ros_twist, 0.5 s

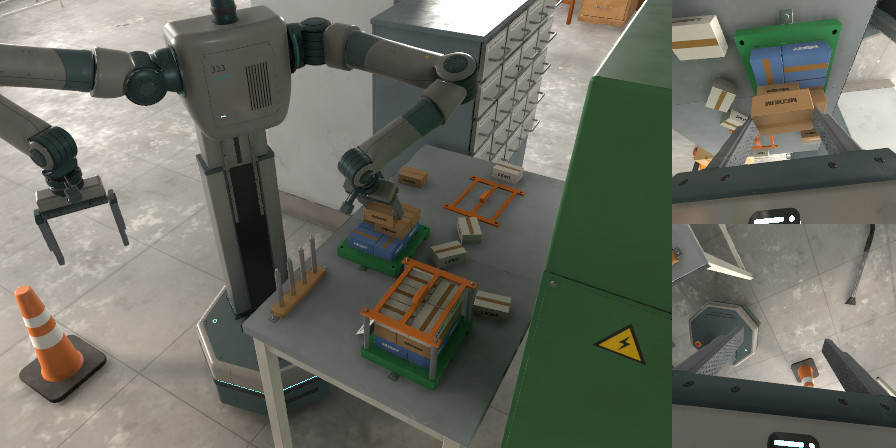R 382 -467 282, 0 0 -100, 0 -100 0, 128. L 433 255 166, -31 46 -83, -83 -56 0, 83. Base. Camera 1507 -358 1070, -73 32 -61, 43 90 -4

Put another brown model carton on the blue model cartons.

right_twist: {linear: {x: 0.000, y: 0.001, z: 0.000}, angular: {x: 0.00, y: 0.00, z: 0.00}}
right_gripper: {position: 0.128}
left_twist: {linear: {x: 0.011, y: -0.011, z: -0.027}, angular: {x: 0.00, y: 0.00, z: -0.04}}
left_gripper: {position: 0.073}
cmd_vel: {linear: {x: 0.000, y: 0.000}, angular: {z: 0.000}}
